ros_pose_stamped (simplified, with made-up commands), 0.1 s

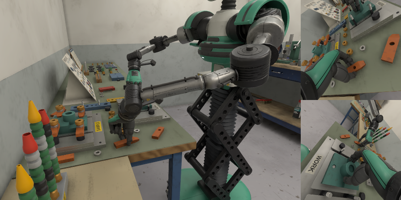R 438 -93 82, 8 3 -100, 19 98 4, 58, tips 15 10 125, 23 83 126, 6 83 126, -10 40 66, -21 39 60. L 551 181 15, 0 0 -100, -24 97 0, 21, tips 15 -28 125, 24 -63 126, 7 -64 125, -10 -40 62, -21 -40 55. Base. Camera 650 775 381, -29 -90 -33, -95 32 -1
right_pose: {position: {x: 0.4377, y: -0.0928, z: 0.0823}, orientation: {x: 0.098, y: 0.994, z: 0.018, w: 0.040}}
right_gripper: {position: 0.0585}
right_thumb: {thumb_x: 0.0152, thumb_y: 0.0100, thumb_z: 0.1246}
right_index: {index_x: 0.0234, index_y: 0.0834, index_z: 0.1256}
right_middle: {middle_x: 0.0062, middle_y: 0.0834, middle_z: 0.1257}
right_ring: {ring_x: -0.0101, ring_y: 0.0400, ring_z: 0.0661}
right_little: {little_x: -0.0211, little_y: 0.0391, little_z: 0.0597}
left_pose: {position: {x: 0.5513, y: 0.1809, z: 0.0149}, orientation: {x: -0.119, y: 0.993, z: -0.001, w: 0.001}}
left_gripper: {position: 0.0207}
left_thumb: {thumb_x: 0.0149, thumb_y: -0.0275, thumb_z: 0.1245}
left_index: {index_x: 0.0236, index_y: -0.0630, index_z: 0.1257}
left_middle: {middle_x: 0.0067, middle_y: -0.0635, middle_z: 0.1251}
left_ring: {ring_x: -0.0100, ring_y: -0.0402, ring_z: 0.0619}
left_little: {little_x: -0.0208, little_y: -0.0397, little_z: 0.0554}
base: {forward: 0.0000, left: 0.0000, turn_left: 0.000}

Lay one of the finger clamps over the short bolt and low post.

right_pose: {position: {x: 0.4379, y: -0.0928, z: 0.0823}, orientation: {x: 0.098, y: 0.994, z: 0.018, w: 0.039}}
right_gripper: {position: 0.0591}
right_thumb: {thumb_x: 0.0153, thumb_y: 0.0099, thumb_z: 0.1246}
right_index: {index_x: 0.0233, index_y: 0.0837, index_z: 0.1256}
right_middle: {middle_x: 0.0061, middle_y: 0.0839, middle_z: 0.1257}
right_ring: {ring_x: -0.0101, ring_y: 0.0400, ring_z: 0.0662}
right_little: {little_x: -0.0216, little_y: 0.0391, little_z: 0.0599}
left_pose: {position: {x: 0.5514, y: 0.1809, z: 0.0139}, orientation: {x: -0.120, y: 0.993, z: -0.001, w: 0.001}}
left_gripper: {position: 0.0060}
left_thumb: {thumb_x: 0.0172, thumb_y: -0.0480, thumb_z: 0.1180}
left_index: {index_x: 0.0219, index_y: -0.0524, index_z: 0.1225}
left_middle: {middle_x: 0.0062, middle_y: -0.0549, middle_z: 0.1216}
left_ring: {ring_x: -0.0100, ring_y: -0.0402, ring_z: 0.0589}
left_little: {little_x: -0.0200, little_y: -0.0399, little_z: 0.0541}
base: {forward: 0.0001, left: 0.0001, turn_left: 0.000}
